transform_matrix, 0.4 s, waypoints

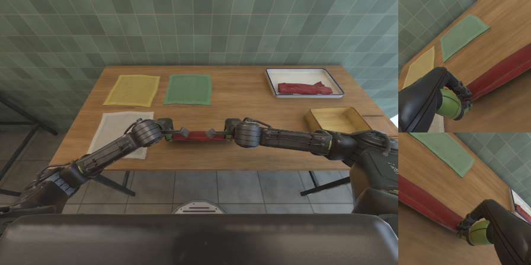R 414 -123 47, 1 -1 -100, 100 -1 1, 0, tips 15 38 126, 24 48 125, 8 49 127, -10 43 56, -22 41 51. L 416 121 47, 0 -4 -100, -100 1 0, 0, tips 16 -34 123, 23 -47 125, 5 -44 124, -11 -43 56, -22 -42 51. Base. Head 0 57. Camera 92 0 585, 54 0 -84, 0 -100 0
right matrix: 0.014 1.000 0.015 0.414 1.000 -0.014 -0.008 -0.123 -0.007 0.015 -1.000 0.047; gripper: 0.000; thumb: 0.015 0.038 0.126; index: 0.024 0.048 0.125; middle: 0.008 0.049 0.127; ring: -0.010 0.043 0.056; little: -0.022 0.041 0.051
left matrix: -0.009 -1.000 0.003 0.416 -0.999 0.009 -0.041 0.121 0.041 -0.003 -0.999 0.047; gripper: 0.000; thumb: 0.016 -0.034 0.123; index: 0.023 -0.047 0.125; middle: 0.005 -0.044 0.124; ring: -0.011 -0.043 0.056; little: -0.022 -0.042 0.051
base: 0.000 0.000 0.000
head: -0.002 0.999

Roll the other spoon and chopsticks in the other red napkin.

right matrix: 0.014 1.000 0.014 0.403 1.000 -0.014 -0.007 -0.123 -0.007 0.014 -1.000 0.039; thumb: 0.017 0.061 0.117; index: 0.021 0.040 0.122; middle: 0.005 0.039 0.121; ring: -0.011 0.042 0.056; little: -0.021 0.041 0.052
left matrix: -0.009 -1.000 0.003 0.405 -0.999 0.009 -0.040 0.121 0.040 -0.003 -0.999 0.039; thumb: 0.017 -0.047 0.119; index: 0.021 -0.039 0.121; middle: 0.005 -0.039 0.120; little: -0.021 -0.041 0.051
